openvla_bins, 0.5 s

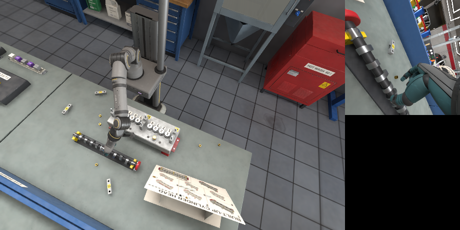R -346 188 886, -40 31 86, -40 79 -47, 27, tips 12 12 105, 12 66 106, 6 36 62. Base. Camera 990, 10 -48 -87

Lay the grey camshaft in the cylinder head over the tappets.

123 129 134 128 128 130 85 128 128 128 128 128 128 128 128 128 128 128 128
